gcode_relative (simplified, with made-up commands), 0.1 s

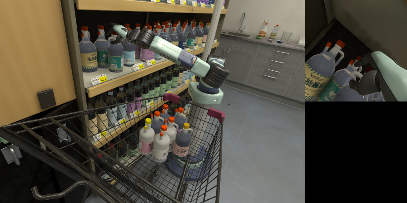R 121 -678 1104, -52 -56 -65, -39 -51 76, 63, tips 16 34 124, 21 89 128, 4 136 116, -16 134 108, -32 115 94. Camera 1114 -529 1311, -85 10 -51, 6 99 9

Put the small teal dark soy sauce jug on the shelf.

G91 G1 X2.4 Y3.1 Z0.4 A-0.9 B0.5 C0.1 S64.6
